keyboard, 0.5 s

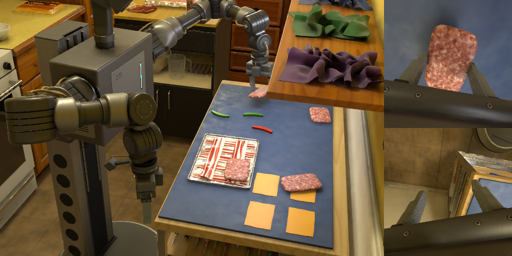R -110 803 948, 0 100 0, -15 0 99, 80. L 297 850 1743, 13 99 -8, 79 -15 -60, 71. Base. Camera 916, 1 51 86, 100 -1 0

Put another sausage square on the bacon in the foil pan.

L> a60 s105 i1 q7 j3 x3
